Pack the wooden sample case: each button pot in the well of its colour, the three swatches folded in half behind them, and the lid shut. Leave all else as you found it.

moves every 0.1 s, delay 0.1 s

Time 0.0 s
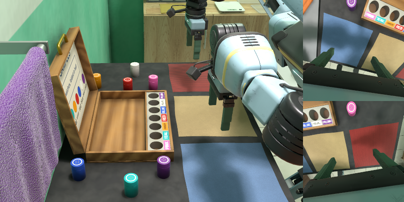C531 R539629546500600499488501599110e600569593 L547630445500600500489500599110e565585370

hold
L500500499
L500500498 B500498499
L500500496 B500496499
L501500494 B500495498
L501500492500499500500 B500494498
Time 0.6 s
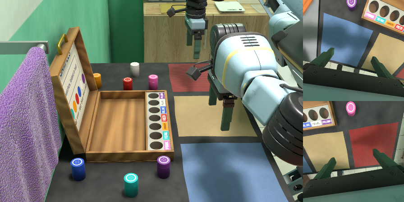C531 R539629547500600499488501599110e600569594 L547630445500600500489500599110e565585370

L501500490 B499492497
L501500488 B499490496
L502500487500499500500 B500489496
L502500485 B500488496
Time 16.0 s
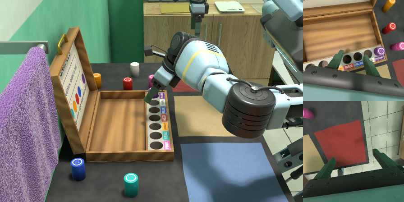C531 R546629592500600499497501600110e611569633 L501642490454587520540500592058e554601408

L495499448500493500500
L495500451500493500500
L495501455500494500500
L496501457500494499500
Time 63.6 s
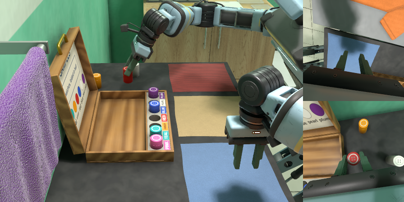C531 R479644538451587492483500599035e555609601 L558641408500600500400500497033e611606355

R511491472500484500500
R511497473500484500500
R512500473500484500500
R512500473500483500500
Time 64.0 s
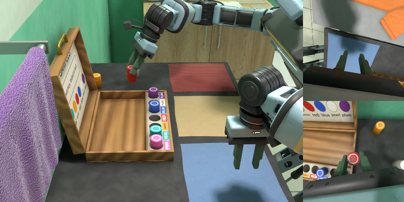C531 R484640528454587482463500593035e554609599 L558641408500600500400500497033e611606355

R512500472500482500500
R512501472500481500500
R512501473500481500500
R512500473500481500500e495499489
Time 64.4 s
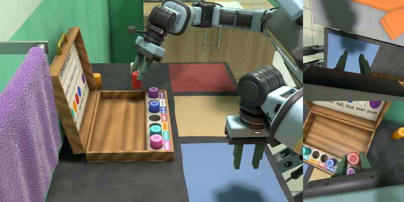C531 R489640516460587470439499580035e553610595 L558641408500600500400500497033e611606355

R512500473500481500500e496498490
R513500474500482500500
R513501475499483500500
R512501475499483500500
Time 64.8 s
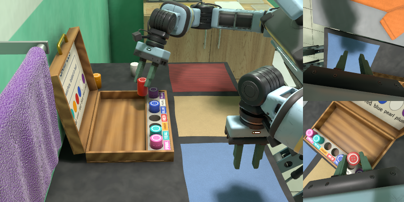C531 R495641504470587460420499559035e551610590 L558641408500600500400500497033e611606355

R511500477500484500500
R511500478500486500500
R510501479500488500500
R509501481500489500500
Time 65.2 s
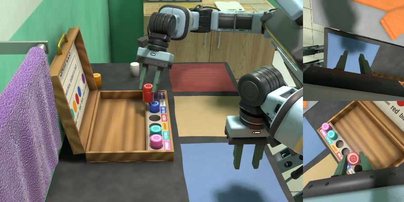C531 R500641494480586454408500538035e549612584 L557641408500600500400500497033e611606355

R508500483500491500500
R507502485500494500500
R506507488500496500500
R504512492500497500500
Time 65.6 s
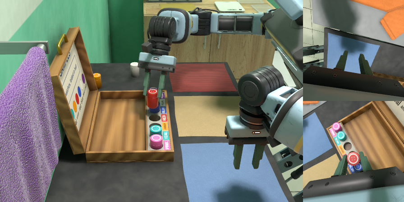C531 R503641486487586451403500526035e547612578 L558641408500600500400500497033e611606355

R502513495
R501512497
R501507499
hold
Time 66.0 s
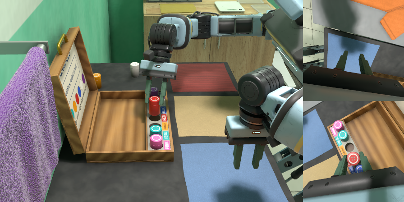C531 R505646483488586451403500523035e547615577 L557641408500600500400500497033e611606355

hold
hold
R500501500
R500502500
R500504499
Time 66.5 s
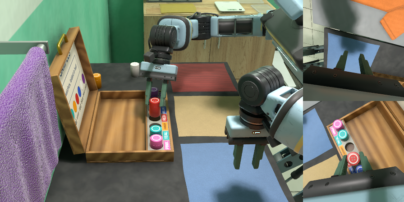C531 R505647483488586451403500523035e547616577 L558641408500600500400500497033e611606355

R500505499e500498501
R500505500e500499501
R500504500
R500506500
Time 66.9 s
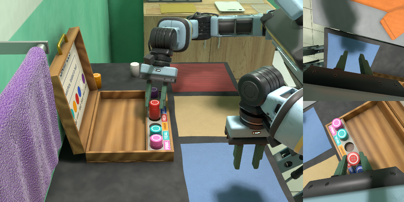C531 R505649483488586451403500523035e547616577 L558641408500600500400500497033e611606355

R500505500
R500505500
R500505500
R500505500
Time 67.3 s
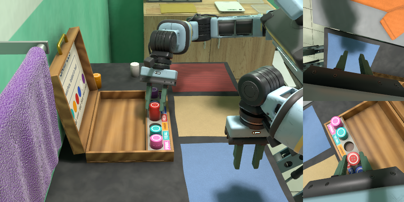C531 R505652483488586451403500523035e548618577 L558641408500600500400500497033e611606355

R500505500
R500505500
R500505500
R500505500
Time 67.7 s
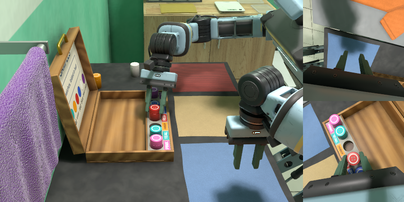C531 R505654483488586451403500523035e548618577 L558641408500600500400500497033e611606355

R500505500
R500505500
R500505500
R500505500
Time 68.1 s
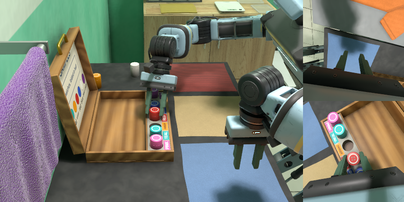C531 R505656483488586451403500523035e548620577 L558641408500600500400500497033e611606355

R500505500
R500504500
hold
R500500500
hold
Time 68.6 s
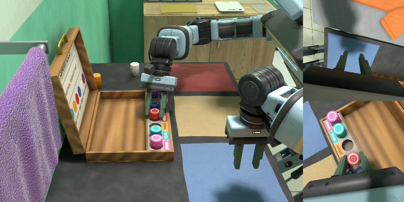C531 R505657483488586451403500523035e548621577 L558641408500600500400500497033e611606355

hold
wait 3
R500500500500500500514
hold
hold
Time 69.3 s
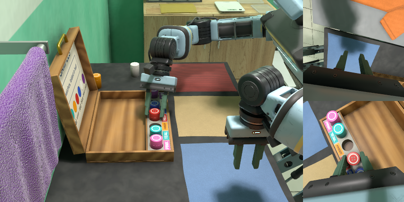C531 R505657483488586451403500523046e548620577 L558641408500600500400500497033e611606355

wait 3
R501495501
R501488501
R501479502
R501474504500500500503
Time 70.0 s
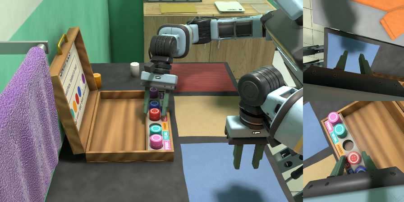C531 R505655483488586451403500523049e548619578 L557641408500600500400500497033e611606355

R499478508500501500500
R498486512500503500503
R497492519500506500500
R495494526500509500500
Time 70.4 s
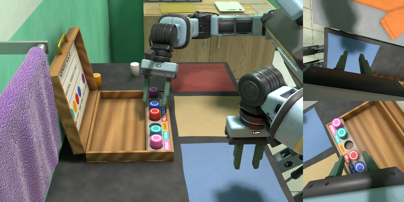C531 R505646487487586451403499525054e548615580 L558641408500600500400500497033e611606355

R493496532500512499500e507495525
R493496536500515499503
R493497539500517500500
R492497542500518500500
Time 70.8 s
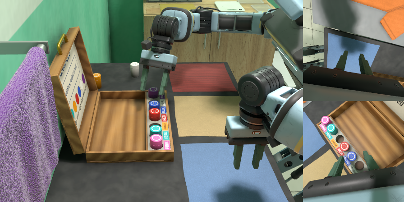C531 R502644500479586454409500542057e551614591 L558641408500600500400500497033e611606355

R491498544500519500500
R492498544500519500504
R493500542500518500500e514495524
R493500540501517499500
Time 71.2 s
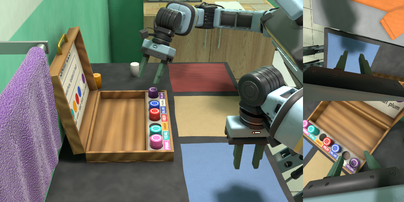C531 R498643521466586463427500568061e559613606 L557641408500600500400500497033e611606355

R493500538501516500500
R493501537500515500500
R494502536500515500500
R494503536500515500500
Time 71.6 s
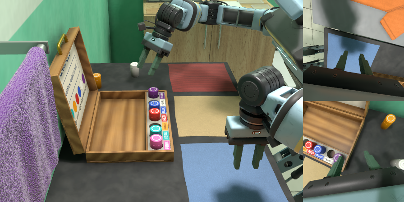C531 R495643536459587472443500582061e563612612 L558641408500600500400500497033e611606355

R494504536500515500500
R494505536500514500500e512499513
R494505536500514500500e512497513
R494506536500515500500
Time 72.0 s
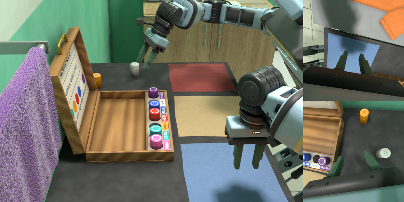C531 R492645551454587481463500593061e568613618 L558641408500600500400500497033e611605355

R495507536500515500500
R495508535500514500500
R495507531500512500500
R497506524500510499500
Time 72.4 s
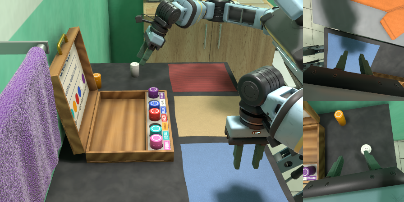C531 R490648567451587492484500599061e573613623 L558641408500600500400500497033e611606355

R498504518501508500500
R498503511501505500500
R499502505500502500500
hold
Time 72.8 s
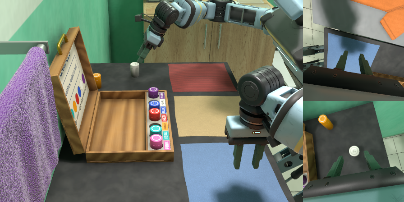C531 R489650575451587498496500600061e575614625 L558641408500600500400500497033e611606355

hold
hold
R499501500
R497503500
R496507500
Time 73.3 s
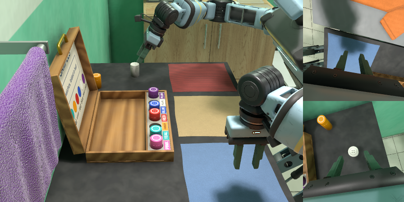C531 R488650576450587498496500600061e575614625 L558641408500600500400500497033e611606355

R495510499
R493512499
R491514500e496502496
R492513500
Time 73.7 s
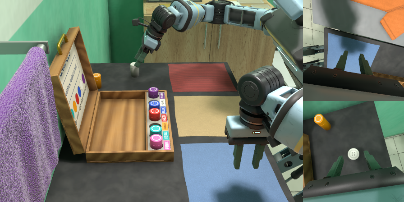C531 R485655575451587498496500600061e574616624 L558641408500600500400500497033e611606355

R494510500
R496508500
R497505500
R498502500
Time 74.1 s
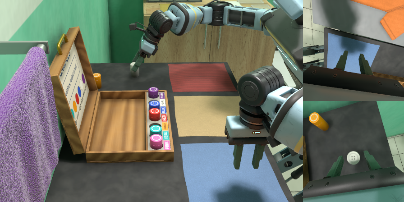C531 R483659575450587498496500600061e573617622 L558641408500600500400500497033e611606355

hold
hold
R500500500500500501494
hold
R500500500500500500494
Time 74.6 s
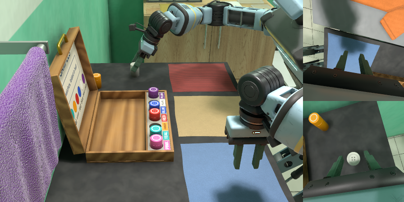C531 R482659575450586498496500600055e573617622 L558641408500600500400500497033e611606355

R500500500500500500494
hold
R501500500500500500494
hold
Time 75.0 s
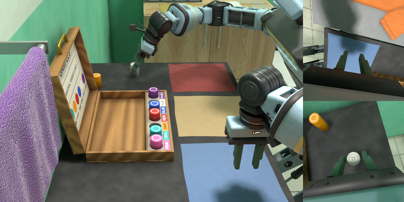C531 R482659575450586498496500600043e573617622 L558641408500600500400500497033e611606355

R500500500500500500494
hold
R500500500500500500494
hold
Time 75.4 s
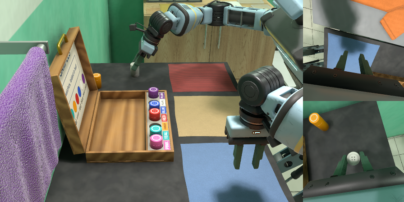C531 R483659575450586498496500600037e573617622 L558641408500600500400500497033e611606355

hold
hold
R500500500500500500494
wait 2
R500496500
R500490500
R500482499
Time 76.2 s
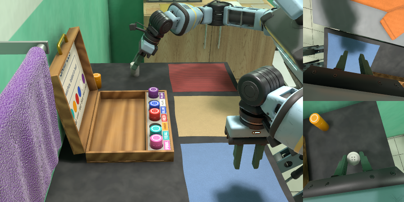C531 R483658575450586498496500600035e573617622 L557641408500600500400500497033e611606355

R500477498
R501471495500498500500
R503469490500496499500
R505473481500491499500
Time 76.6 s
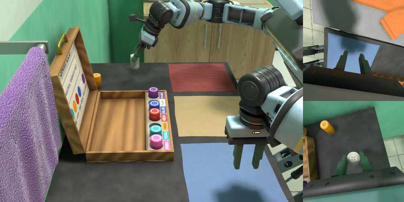C531 R483645573450587497493500600035e571612621 L558641408500600500400500497033e611606355

R507481473500486500500e495491496
R507490470500484500500e495493496
R507497471500484500500
R508500471500483500500
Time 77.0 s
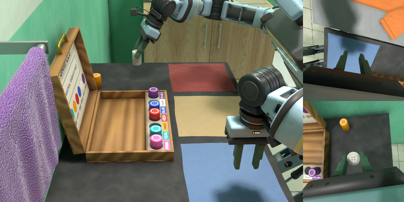C531 R486640563452587487474500597035e569610620 L558641408500600500400500497033e611606355

R508500470500483500500
R509501469500482500500
R509501469500482500500
R509500469500482500500
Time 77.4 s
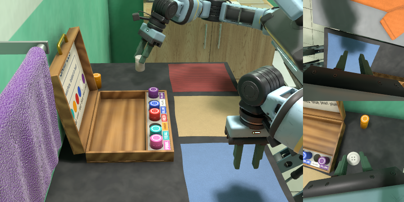C531 R490640549457587475450500586035e567611617 L557641408500600500400500497033e611606355

R509500470500482500500
R509500470500481500500
R509500470500482499500e491499488
R510500470500483499500e491497488
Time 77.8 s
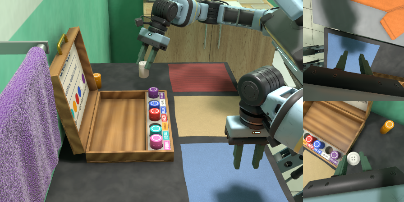C531 R494640536465587464428500569035e563612613 L558641408500600500400500497033e611606355

R509500472500483500500
R509501473500483500500
R509501473500485500500
R508500475500486500500
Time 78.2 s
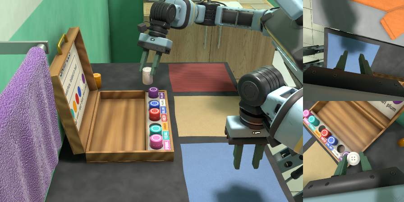C531 R498641524476587457413500549035e559612607 L558641408500600500400500497033e611606355

R507500476500487500500
R507501478500489500500
R507501480500490500500
R506501483500492500500
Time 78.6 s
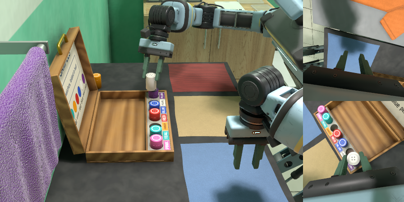C531 R502641514484587453405500532035e555613600 L557641408500600500400500497033e611606355

R505502485500494500500
R504507488500496500500
R502513492500498500500
R501515495
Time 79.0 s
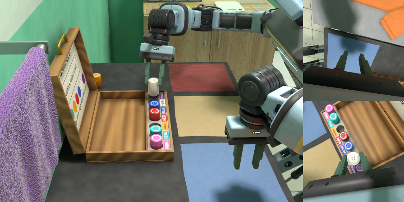C531 R504643508488587452403500524035e553614596 L558641408500600500400500497033e611606355

R501512497500499500500
R501506499
R500502500
R500500500
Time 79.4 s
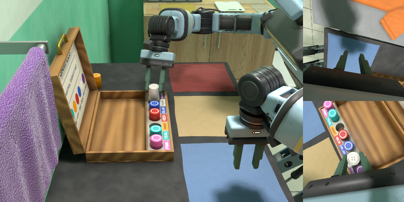C531 R504647507489587452403500523035e553617595 L558641408500600500400500497033e611606355

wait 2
R500501500
R500503499
R500504499
R500504500e501499502
R500504500
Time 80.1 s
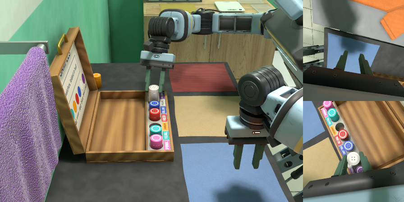C531 R504648506489587452403500523035e553617595 L558641408500600500400500497033e611606355

R500505500
R500506500
R500505500
R500505500
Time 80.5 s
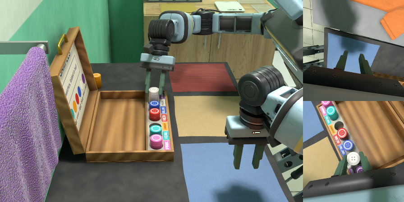C531 R504650506489587452403500523035e553618595 L558641408500600500400500497033e611606355

R500505500
R500505501
R500505501
R500505500
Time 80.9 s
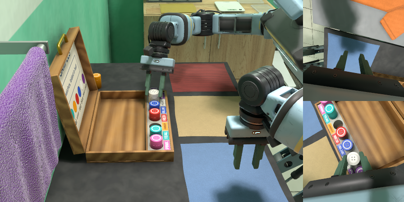C531 R504653506489587452403500523035e554619595 L558641408500600500400500497033e611606355

R500505500
R500505500
R500505500
R500505500
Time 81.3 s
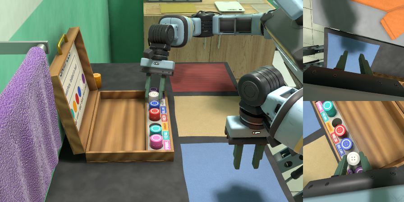C531 R504655507489587452403500523035e554620596 L558641408500600500400500497033e611606355

R500505500
R500505500
R500505500
hold
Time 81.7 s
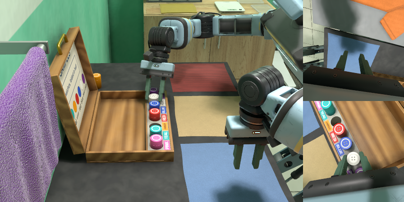C531 R504657506489587452403500523035e554621596 L558641408500600500400500497033e611606355

R500500500
hold
hold
hold
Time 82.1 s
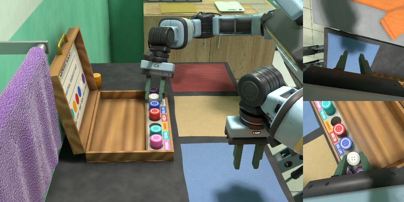C531 R504657506489587452403500523035e554621596 L557641408500600500400500497033e611606355

hold
hold
R500500500500500500514
hold
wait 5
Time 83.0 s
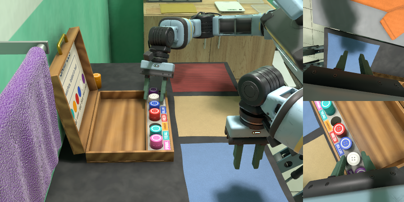C531 R504657507489587452403500523049e554621596 L558641408500600500400500497033e611606355

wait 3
R501495500
R501488501
R501480502
R501475503500500500503
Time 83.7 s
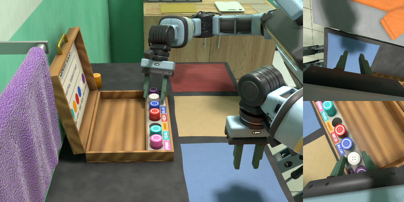C531 R504654507488587452403500523049e554620596 L557641408500600500400500497033e611606355

R499479505500501500500
R496485508500502500500
R491491511499505500500
R487494513499509501504
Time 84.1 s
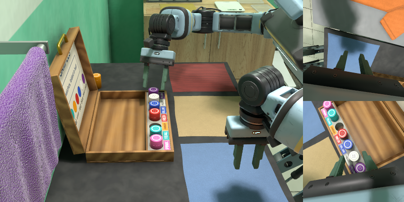C531 R504645509488587452403499524052e554616597 L558641408500600500400500497033e611606355

R483496515499512501500
R479496516499514501500
R476496518499516502500
R474497519498517502503e503493507
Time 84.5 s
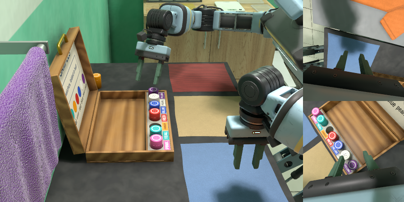C531 R496643515479586453408499540056e555615599 L558641408500600500400500497033e611606355

R474497520498518502500e502495505
R474498520499518502500e501498502
R475499519499517502500e501500501
R476499519498516502500e501498502
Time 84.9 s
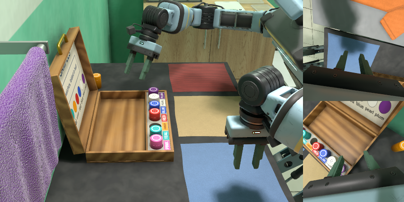C531 R485642523465584459422498563059e556614601 L558641408500600500400500497033e611606355

R478500519498515502500
R479501518499515502500
R481502517499514501500
R481503517499514501500
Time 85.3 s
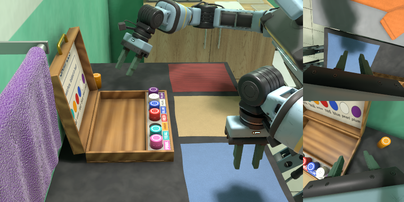C531 R475642532454582467439498579059e556613601 L558641408500600500400500497033e611606355

R480505517499514501500
R480506517499514502500
R481507518499514502500
R481508518499514502500
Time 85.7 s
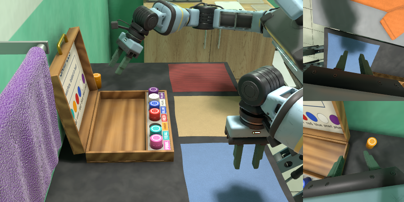C531 R465644540445581477460499592059e555614599 L557641408500600500400500497033e611606355

R481509517499513501500
R481509517499513501500
R484508515499512502500
R487507512500509501500
